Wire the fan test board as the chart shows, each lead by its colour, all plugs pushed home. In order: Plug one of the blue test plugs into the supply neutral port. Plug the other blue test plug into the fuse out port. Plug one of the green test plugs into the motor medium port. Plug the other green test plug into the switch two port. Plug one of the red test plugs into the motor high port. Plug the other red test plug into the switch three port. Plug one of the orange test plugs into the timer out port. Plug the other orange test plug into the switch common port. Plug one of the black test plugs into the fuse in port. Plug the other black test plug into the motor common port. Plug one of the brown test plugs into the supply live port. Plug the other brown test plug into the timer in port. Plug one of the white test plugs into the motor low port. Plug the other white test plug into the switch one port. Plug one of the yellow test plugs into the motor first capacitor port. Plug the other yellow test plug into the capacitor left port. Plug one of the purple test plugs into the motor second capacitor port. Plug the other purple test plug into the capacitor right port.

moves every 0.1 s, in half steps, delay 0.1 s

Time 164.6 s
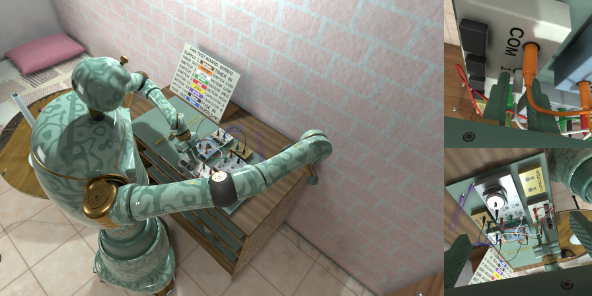C550 R559699395474592529426500432110e510659347 L488774456544582464565498576019e416717527

L479436519507488509500
L476418520512478518500
L475414522517468527500
L480428531519458537500
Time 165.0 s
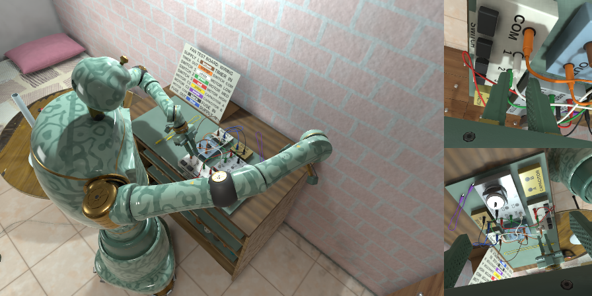C550 R559698395474592529426500432110e510659347 L484762459541586472559499581019e416711530

L484452543520452544500
L478478551518446549500
L465496557515444552500
L442510558509444554500
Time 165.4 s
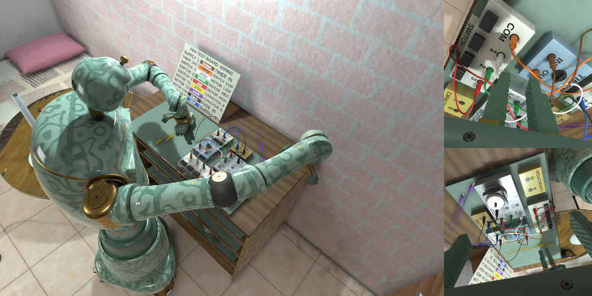C550 R559699395474592529426500432110e510659347 L480751467520598494529500596019e428703530

L422522556504444556500
L410534553498444556500
L408540552493444556500
L411544551488444554500
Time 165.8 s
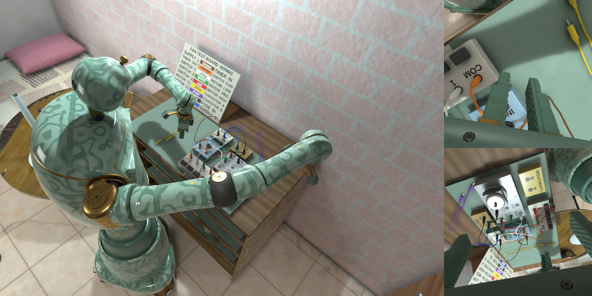C550 R559699395474592529426500432110e510659347 L465755479483599498489500599019e426697532

L419544548482446551500
L430542546477446549500
L440542544474448545500
L453548539475454537500
